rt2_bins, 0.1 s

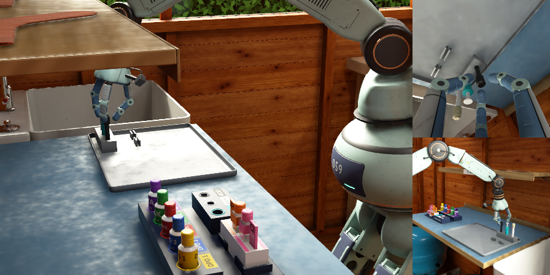R 611 -272 101, 23 0 -97, 96 14 23, 32, tips 0 -24 146, 21 11 146, -21 12 146. Base. Camera 778 1164 512, -27 -91 -32, -96 29 -1

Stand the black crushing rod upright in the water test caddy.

0 128 128 127 128 128 128 198 128 128 128 128 128 128 128 128 128 128 128 128
